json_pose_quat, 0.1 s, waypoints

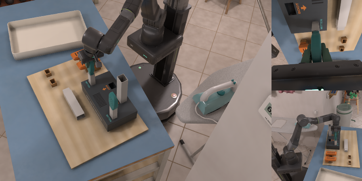R 635 101 230, -5 -25 -97, 97 -23 0, 22. Base. Camera 1171 887 1278, -45 -40 -80, -72 69 6
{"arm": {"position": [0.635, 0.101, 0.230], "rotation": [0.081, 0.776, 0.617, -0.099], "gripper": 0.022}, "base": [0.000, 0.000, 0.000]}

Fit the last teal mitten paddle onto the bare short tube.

{"arm": {"position": [0.635, 0.101, 0.214], "rotation": [0.081, 0.774, 0.619, -0.104], "gripper": 0.000}}
